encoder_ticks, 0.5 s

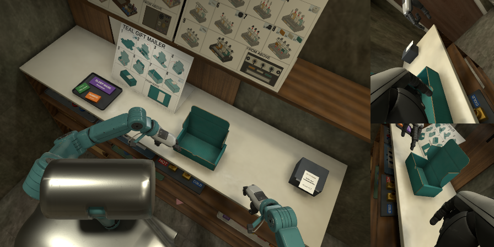R joints 37 76 -42 124 76 -48 -3, 418 -272 932, 3 3 -100, 71 71 4, 33, tips 15 14 125, 15 80 125, 6 43 74. L joints 38 33 -36 115 58 -75 -27, 454 108 910, 18 1 -98, -28 96 -4, 54, tips 15 1 125, 15 -94 126, 6 -44 75. Torso joints 313. Base. Camera 17 -193 1945, 47 25 -85, 53 -84 5
2465,2916,1572,3459,2911,1498,2010,33,15,14,125,15,80,125,6,43,74,2477,2428,1635,3358,2704,1189,1737,54,15,1,125,15,-94,126,6,-44,75,313,0,0,2048

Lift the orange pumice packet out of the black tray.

2466,2916,1572,3460,2911,1497,2011,33,15,13,125,15,81,125,6,43,74,2308,2621,1847,3454,2789,1223,1882,54,15,1,125,15,-94,125,7,-44,74,312,0,0,2048
